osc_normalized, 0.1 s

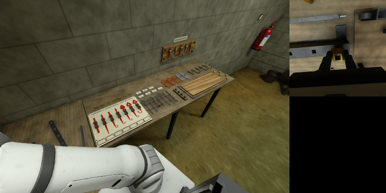R 220 393 90, 0 1 -100, 96 -29 0, 31. Base. Camera -22 89 774, 48 -53 -70, -74 -67 0

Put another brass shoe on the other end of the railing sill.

[0.000, 0.000, 0.000, 0.000, 0.000, 0.000, 0.99, 0.000, 0.000, 0.000]
